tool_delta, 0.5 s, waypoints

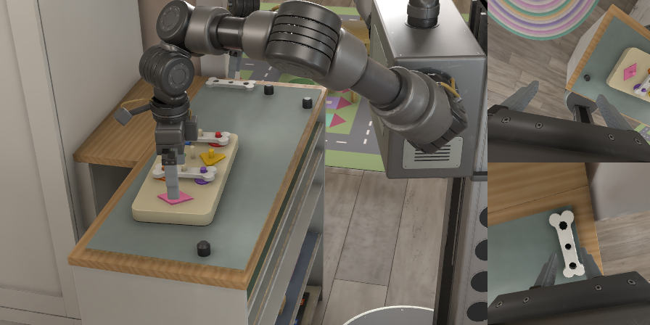R -64 965 2172, -17 98 4, 27 0 96, 42. L -151 765 1266, 0 100 0, 2 0 100, 110. Base. Camera 1024, -2 51 86, 100 4 0

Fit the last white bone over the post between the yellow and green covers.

R494499534 L500500500 B500500500
